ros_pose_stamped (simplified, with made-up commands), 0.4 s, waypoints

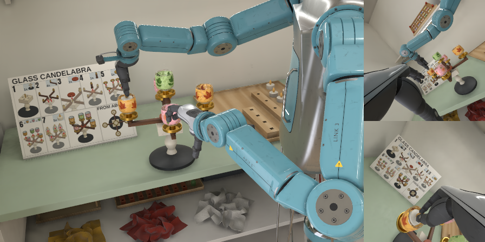R 617 -156 269, 0 0 -100, 42 -91 0, 0, tips 15 37 125, 16 55 126, 6 44 66. L 389 107 254, 38 -42 -83, -55 61 -56, 96, tips 15 12 123, 21 -106 124, 4 -106 125. Base. Camera 195 1049 763, 18 -88 -44, -98 -17 -8
right_pose: {position: {x: 0.6171, y: -0.1556, z: 0.2695}, orientation: {x: 0.976, y: 0.218, z: -0.001, w: 0.002}}
right_gripper: {position: 0.0000}
right_thumb: {thumb_x: 0.0150, thumb_y: 0.0367, thumb_z: 0.1252}
right_index: {index_x: 0.0160, index_y: 0.0553, index_z: 0.1260}
right_middle: {middle_x: 0.0063, middle_y: 0.0438, middle_z: 0.0663}
left_pose: {position: {x: 0.3892, y: 0.1070, z: 0.2543}, orientation: {x: -0.343, y: 0.892, z: -0.275, w: 0.106}}
left_gripper: {position: 0.0960}
left_thumb: {thumb_x: 0.0152, thumb_y: 0.0120, thumb_z: 0.1231}
left_index: {index_x: 0.0212, index_y: -0.1057, index_z: 0.1242}
left_middle: {middle_x: 0.0041, middle_y: -0.1062, middle_z: 0.1253}
base: {forward: 0.0000, left: 0.0000, turn_left: 0.000}

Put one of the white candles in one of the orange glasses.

right_pose: {position: {x: 0.6172, y: -0.1552, z: 0.2484}, orientation: {x: 0.976, y: 0.218, z: 0.000, w: 0.001}}
right_gripper: {position: 0.0001}
right_thumb: {thumb_x: 0.0159, thumb_y: 0.0447, thumb_z: 0.1230}
right_index: {index_x: 0.0169, index_y: 0.0483, index_z: 0.1243}
right_middle: {middle_x: 0.0063, middle_y: 0.0437, middle_z: 0.0661}
left_pose: {position: {x: 0.3893, y: 0.1072, z: 0.2543}, orientation: {x: -0.343, y: 0.892, z: -0.275, w: 0.106}}
base: {forward: -0.0001, left: -0.0001, turn_left: 0.000}
